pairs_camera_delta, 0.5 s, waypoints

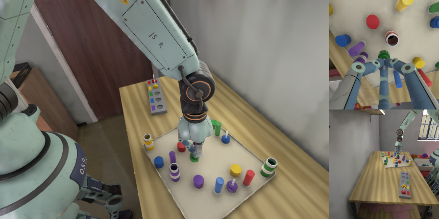R 95 127 518, 11 74 66, 92 17 -35, 1, tips 0 -8 147, 7 4 147, -8 5 146. Base. Camera 551, -11 -75 -66

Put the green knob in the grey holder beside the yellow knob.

position x=-34 y=-91 z=+36 rotation rx=+0.0 ry=-0.1 rz=+0.1 grip=-1 thumb thumb_x=+0 thumb_y=+9 thumb_z=-5 index index_x=-11 index_y=-6 index_z=-6 middle middle_x=+11 middle_y=-6 middle_z=-7 | base forward=+0 left=+0 turn_left=+0.0
